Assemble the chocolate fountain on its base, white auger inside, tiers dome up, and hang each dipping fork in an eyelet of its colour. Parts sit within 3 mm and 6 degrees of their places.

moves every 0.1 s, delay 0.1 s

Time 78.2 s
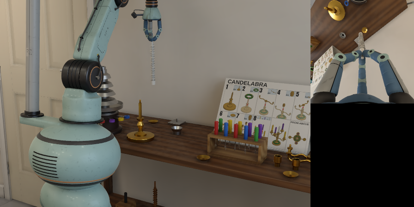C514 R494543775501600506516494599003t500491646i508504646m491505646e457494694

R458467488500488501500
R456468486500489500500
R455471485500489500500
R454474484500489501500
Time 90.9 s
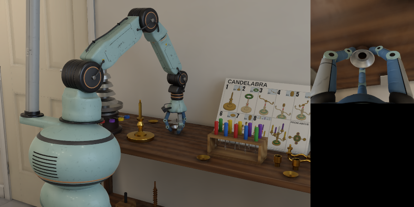C514 R526650742500600500472500596037t500474646i523513646m477514646e488521703

R492471501i488493496
R486461502
R480456503
R476455504
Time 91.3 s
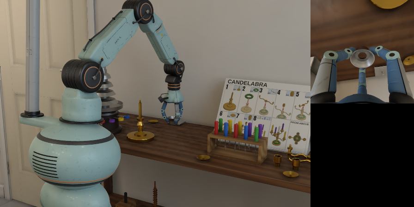C514 R522637742500600501472500596037t500474646i523513646m477514646e482512699

R474456504
R472457504
R471458504
R470458505
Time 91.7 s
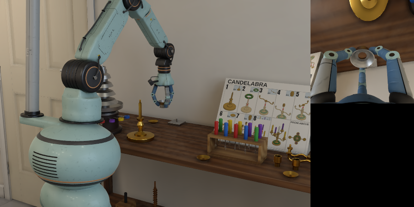C514 R510617744500600501472500596037t500474646i523513646m477514646e471499693

R469459505
R468459505
R467460505
R466461505
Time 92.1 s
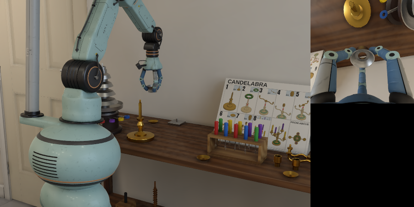C514 R496599746501600501472500596037t500474646i523513646m477514646e459489685

R465463505500501501500
R464465506
R463466506
R461467506
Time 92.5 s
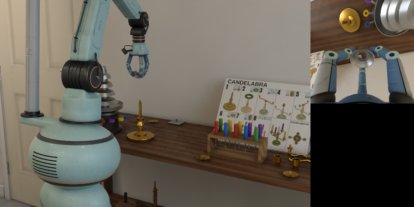C514 R480583748500600501473499596037t500474646i523513646m477514646e450483677

R459468506
R457472506
R456475507
R455479508
